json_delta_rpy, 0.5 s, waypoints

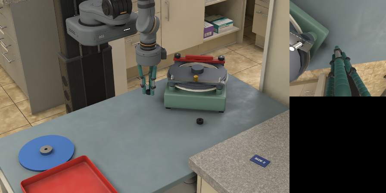R 446 30 64, -2 0 -100, 60 -80 -1, 25. Base. Camera 1741 -803 993, -72 45 -53, 55 84 -3

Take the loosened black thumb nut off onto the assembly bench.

{"arm": {"position": {"x": -1.5, "y": -0.1, "z": -45.2}, "rotation": {"roll": -0.2, "pitch": -0.4, "yaw": -24.6}, "grip": 0.16}, "base": {"forward": 0.1, "left": -0.1, "turn_left": 0.0}}
